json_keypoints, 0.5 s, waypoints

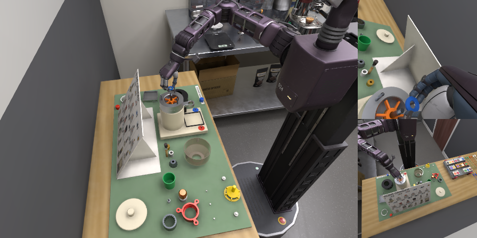R 518 -212 1069, 0 0 -100, 86 51 0, 19, tips 13 23 104, 20 54 105, 6 54 105, -9 34 51, -18 34 46. Base. Camera 595 539 1665, -10 -68 -73, -99 17 -2
{"arm": {"points": [518.2, -212.2, 1188.6, 501.2, -222.2, 1068.6, 534.4, -202.6, 1068.5], "thumb": [12.8, 22.9, 104.3], "index": [19.9, 54.4, 105.4], "middle": [5.6, 53.7, 105.1], "ring": [-8.7, 34.5, 50.8], "little": [-18.1, 33.7, 46.0]}, "base": [0.0, 0.0, 0.000]}

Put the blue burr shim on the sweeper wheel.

{"arm": {"points": [518.3, -213.0, 1175.3, 507.8, -219.7, 1055.4, 528.5, -207.5, 1055.3], "thumb": [13.0, 28.8, 102.9], "index": [20.0, 50.9, 104.4], "middle": [5.5, 51.1, 104.2], "ring": [-8.9, 34.7, 50.7], "little": [-17.8, 33.7, 45.9]}, "base": [-0.1, 0.1, 0.000]}
